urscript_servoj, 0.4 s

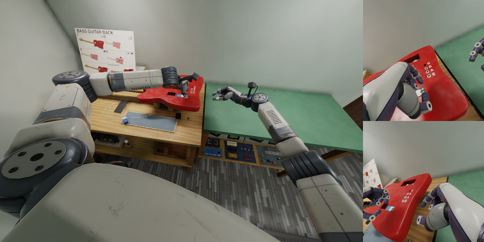R joints 59 8 -56 45 116 -45 -1, 680 92 969, -34 85 -41, 93 37 0, 10, tips 15 29 125, 16 65 125, 6 44 74, -10 40 66, -21 39 59. L joints 72 57 -82 106 41 -60 84, 621 242 978, 16 -23 -96, -95 -31 -8, 12, tips 17 -28 107, 17 -66 108, 6 -43 74, -10 -41 65, -22 -39 58. Torso joints 737. Base. Head 26 53. Camera 117 32 1440, 54 26 -80, 44 -90 0
servoj([1.0216, 0.1463, -0.9814, 0.7929, 2.0197, -0.7808, -0.0139]) # right
rq_move(228) # right
set_thumb([0.015, 0.029, 0.125]) # right
set_index([0.016, 0.065, 0.125]) # right
set_middle([0.006, 0.044, 0.074]) # right
set_ring([-0.010, 0.040, 0.066]) # right
set_little([-0.021, 0.039, 0.059]) # right
servoj([1.2630, 0.9868, -1.4342, 1.8569, 0.7130, -1.0526, 1.4701]) # left
rq_move(224) # left
set_thumb([0.017, -0.028, 0.107]) # left
set_index([0.017, -0.066, 0.108]) # left
set_middle([0.006, -0.043, 0.074]) # left
set_ring([-0.010, -0.041, 0.065]) # left
set_little([-0.022, -0.039, 0.058]) # left
set_torso([0.737])
set_base([0.000, 0.000, 0.0000])
set_head([0.4534, 0.9252])

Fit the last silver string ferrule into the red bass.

set_index([0.015, 0.064, 0.126]) # right
servoj([1.1241, 1.0454, -1.3896, 2.1395, 0.4329, -1.2977, 1.9616]) # left
set_index([0.018, -0.066, 0.108]) # left
set_middle([0.006, -0.044, 0.075]) # left
set_ring([-0.010, -0.040, 0.066]) # left
set_little([-0.021, -0.039, 0.059]) # left
set_head([0.4510, 0.9247])
